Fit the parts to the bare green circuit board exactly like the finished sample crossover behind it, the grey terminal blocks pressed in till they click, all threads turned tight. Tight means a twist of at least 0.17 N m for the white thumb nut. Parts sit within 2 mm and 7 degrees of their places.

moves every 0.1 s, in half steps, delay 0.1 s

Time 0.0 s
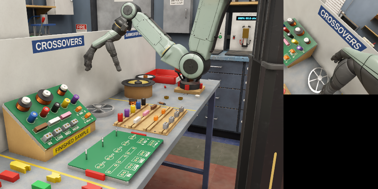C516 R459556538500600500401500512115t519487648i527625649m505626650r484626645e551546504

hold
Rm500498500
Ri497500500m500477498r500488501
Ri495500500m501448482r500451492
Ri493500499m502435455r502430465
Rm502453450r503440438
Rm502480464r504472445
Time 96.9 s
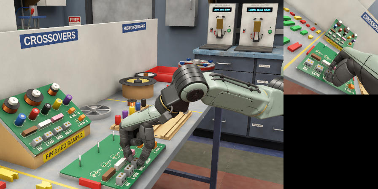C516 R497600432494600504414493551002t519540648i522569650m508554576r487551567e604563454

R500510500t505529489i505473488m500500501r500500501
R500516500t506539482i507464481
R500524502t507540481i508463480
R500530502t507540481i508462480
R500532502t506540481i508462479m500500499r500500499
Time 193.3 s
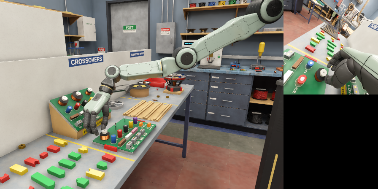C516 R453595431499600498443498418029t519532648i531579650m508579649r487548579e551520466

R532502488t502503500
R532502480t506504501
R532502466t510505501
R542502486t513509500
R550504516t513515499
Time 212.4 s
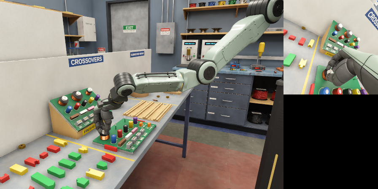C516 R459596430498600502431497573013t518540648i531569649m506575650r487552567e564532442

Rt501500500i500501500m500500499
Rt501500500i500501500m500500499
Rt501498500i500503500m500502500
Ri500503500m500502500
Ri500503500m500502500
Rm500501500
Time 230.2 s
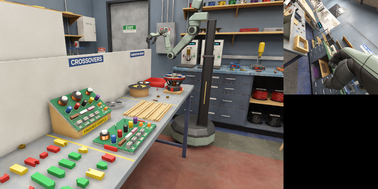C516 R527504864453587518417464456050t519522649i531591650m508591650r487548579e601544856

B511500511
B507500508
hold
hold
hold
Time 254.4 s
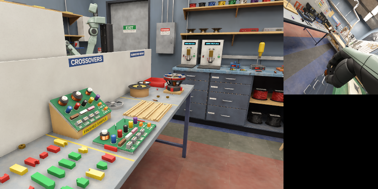C516 R244555810476595481481476405023t519535648i531576650m508577649r486551568e314567871

B451504433
B449504432
B449504433
B449504433
B450504432
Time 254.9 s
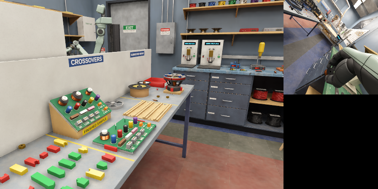C516 R249555857471595488456476413023t519535648i531576650m508577649r486551568e333567897

B450504433
B450504433
B450504434
B451503435
B453503438
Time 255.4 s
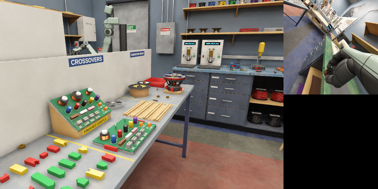C516 R267555901469595496435476428023t519535648i531576650m508577649r486551568e358567917

B454503438
B456503439
B458503443
B460503446
B462503449
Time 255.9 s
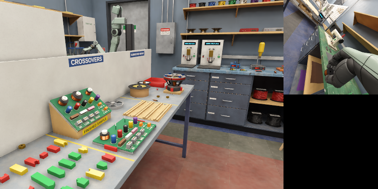C516 R292555934469595504420476445023t519535648i531576650m508577649r486551568e385567929

B464502453
B467502458
R498500498 B470502461
B473502465
B476501471
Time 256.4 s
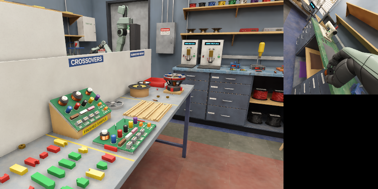C516 R316555956470595509411476461023t519535648i531576650m508577649r486551568e407567934

B479501476
R498500498 B482501479
B485501482
Rt502519495 B489501486
B492501490
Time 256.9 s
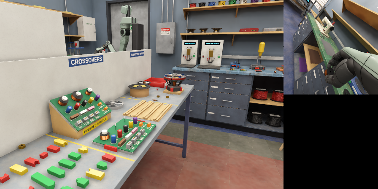C516 R330555964471595512408476469023t519535648i531576650m508577649r486551568e420567934

B496501493
B498501497
B497501498
R500500498 B494501498
B490501499
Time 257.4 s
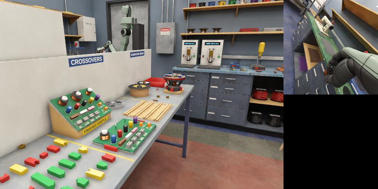C516 R332555966472595512407476470023t519535648i531576650m508577649r486551568e423567934

B485501501
R502498500 B481501504
B478500506
B474500508
B470500508
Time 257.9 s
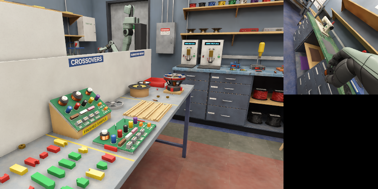C516 R342555963472595513407476472023t519535648i531576650m508577649r486551568e432567931

B467500508
B464500509
B460499509
B457499509
B454499508
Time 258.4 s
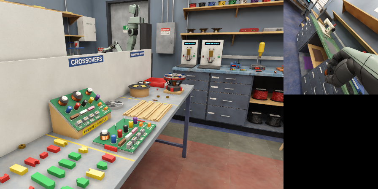C516 R360555955472595513407476471023t519535648i531576650m508577649r486551568e449567923

B452499506
B449498506
B446498505
B444498503
B442498501
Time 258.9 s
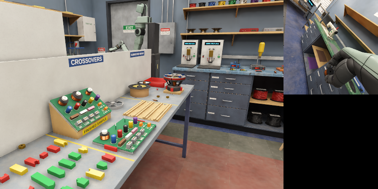C516 R385555942472595512407476470023t519535648i531576650m508577649r486551568e474567912

B440498500
B438499498
B437499497
B436499498
B435499499
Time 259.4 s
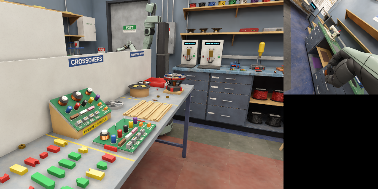C516 R413555929472595512408476470023t519535648i531576650m508577649r486551568e504567898

B434499498
B434499498
B433499498
B433499498
B433500498
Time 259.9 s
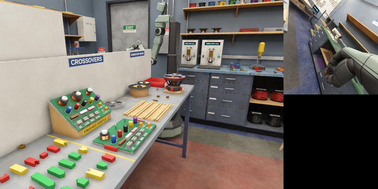C516 R450555913472595512408476470023t519535648i531576650m508577649r486551568e538567884

B434500498
B435500499
B436500500
B436500500
B438500500
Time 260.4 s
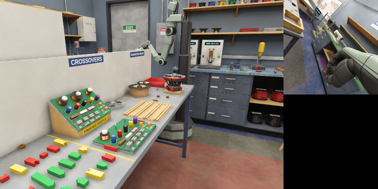C516 R484555899472595512408476470023t519535648i531576650m508577649r486551568e572567870

B439500500
B441500500
B443500500
B446500500
B447500500
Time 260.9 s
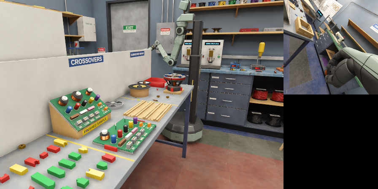C516 R514555886472595512408476470023t519535648i531576650m508577649r486551568e602567856

B450500501
B453500501
B456500500
B459500500
B462500500
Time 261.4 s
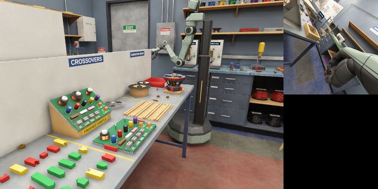C516 R538555876472595512408476470023t519535648i531576650m508577649r486551568e627567846

B465500500
B469500500
B473500500
B476500500
B479500500
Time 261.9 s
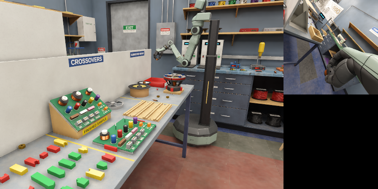C516 R555555869471595512408476470023t519535648i531576650m508577649r486551568e644567838

B484500500
B488500501
Rt502519494i498489497m500493498 B491500501
hold
hold
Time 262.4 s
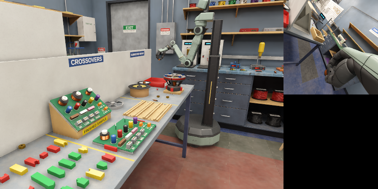C516 R561555866472595512408476470023t519535648i531576650m508577650r486551568e652567835

hold
hold
hold
hold
B499500499
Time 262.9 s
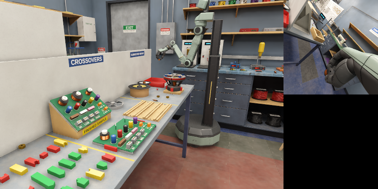C516 R561555866472595512408476470023t520535648i531577650m508577650r486551568e652567835

B497500496
B494500491
B491500485
B487500480
B484500476
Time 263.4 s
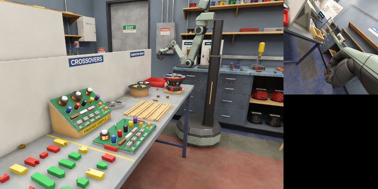C516 R564555868472595513407476472023t520535648i531577650m508577650r486551568e655567835

R502498500 B481501471
B478501467
R502500502 B475501464
B472501460
B469501455
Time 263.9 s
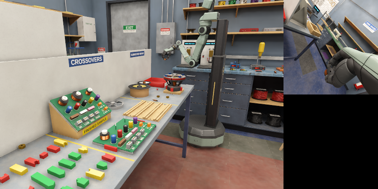C516 R585555879474595516404476484023t520535648i531577650m508577650r486551568e668567834

B467502451
B465502448
B463502447
B460502444
B458502440
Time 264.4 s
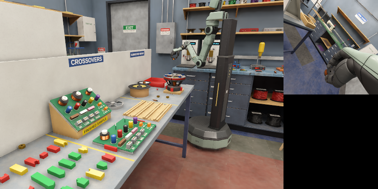C516 R617555889478595521403476503023t520535648i531577650m508577650r486551568e690567829

R502498498 B457503438
B456503435
B454503435
B453503434
B453503432
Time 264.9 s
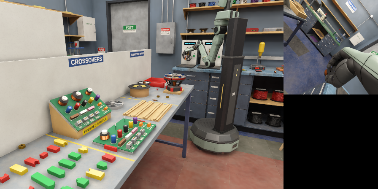C516 R661555893483595526407476527023t520535648i531577650m508577650r486551568e715567817

B453504431
Rt501518495m500491497 B452504431
B452504432
B452503433
B453503433
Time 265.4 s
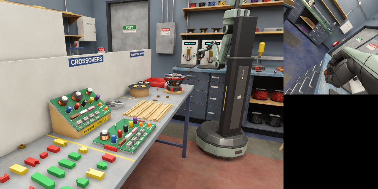C516 R707555885491595530418476551023t519535648i531576650m508577650r486551568e739567797

B453503433
B454504433
B456503436
B457503440
B458503441
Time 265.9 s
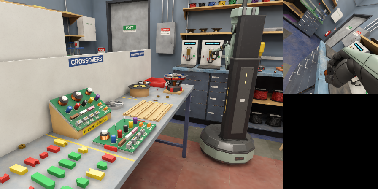C516 R748555866499595531433476571023t519535648i531576650m508577650r486551568e757567773

B460503442
B463503447
B465503450
B467502454
R498500502 B469502458
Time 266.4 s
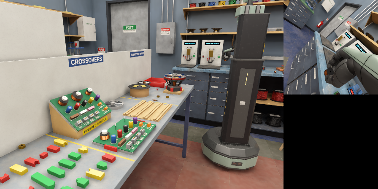C516 R777555842506595530450476584023t519535648i531576650m508577650r486551568e766567749

B471502461
B474502465
B478501471
B481501475
B483501478
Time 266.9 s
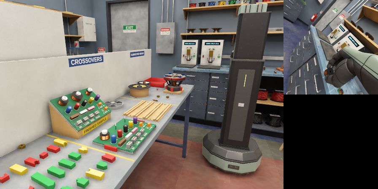C516 R793555822510595529463476590023t519535648i531576650m508577650r486551568e769567731

R498500502 B486501482
B490501487
B494501491
B497501494
B498501496
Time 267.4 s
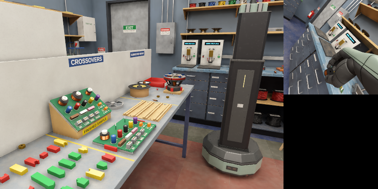C516 R798555814512595529468476592023t519535648i531576650m508577650r486551568e769567723

B497501497
B493501498
B489501499
B485501502
B482501504
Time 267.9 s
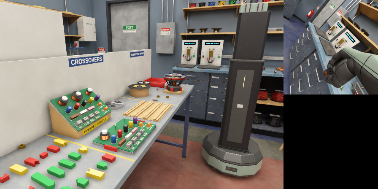C516 R799555810512595528469476592023t519535648i531576650m508577650r486551568e769567720

B478501505
B474500506
B471500508
B468500508
B464500508
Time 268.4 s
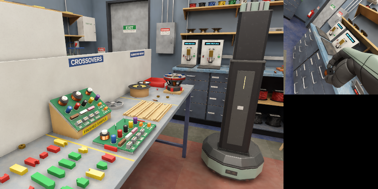C516 R795555797512595528470476593023t519535648i531576650m508577650r486551568e764567708

B461499508
B458499508
B456499506
B453499504
B450499504
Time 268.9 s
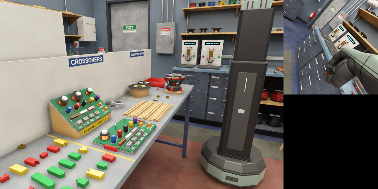C516 R786555776512595528470476592023t519535648i531576650m508577650r486551568e755567687

B447498503
B445498502
B443498499
B441499497
B440499496
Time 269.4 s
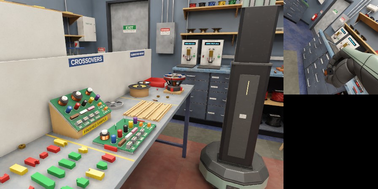C516 R773555748512595528470476592023t519535648i531576650m508577650r486551568e743567660

B438499497
B436499497
B435499496
B435499495
B434499495
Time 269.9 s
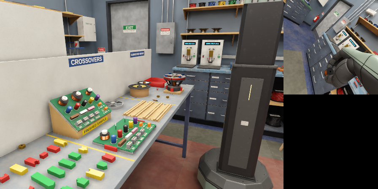C516 R760555716512595528470476593023t519535648i531576650m508577650r486551568e730567628

B433499495
B433500495
B433500495
B433500496
B434500497
